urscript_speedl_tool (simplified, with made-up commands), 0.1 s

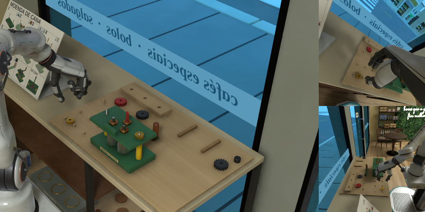R -282 1033 1542, 1 100 -2, 83 0 55, 43, tips 22 34 176, 34 99 178, 9 99 178, -14 57 94, -30 56 85. Base. Camera 1176, 3 57 82, 100 -5 0

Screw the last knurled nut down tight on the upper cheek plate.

speedl(in_tool([0.019, -0.003, 0.167, 0.01, -0.01, -0.62]), a=5)
rq_move(175)
set_thumb([0.000, 0.000, 0.000])
set_index([0.000, 0.000, 0.000])
set_middle([0.000, 0.000, 0.000])
set_ring([0.000, 0.000, 0.000])
set_little([0.000, 0.000, 0.000])
set_base([0.000, 0.000, 0.00])
